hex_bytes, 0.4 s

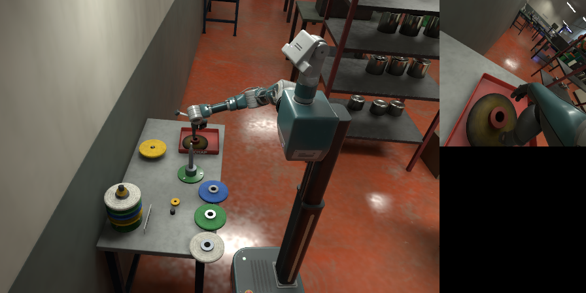R -60 1156 1547, -1 100 1, 23 0 97, 75, tips 15 2 124, 24 92 125, 6 92 126, -10 40 66, -21 39 60. Base. Camera 1246, 4 63 78, 100 -6 0

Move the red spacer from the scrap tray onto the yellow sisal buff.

81C7F48AE8008008005808028828008017948007FF798800800800800800800800800800800
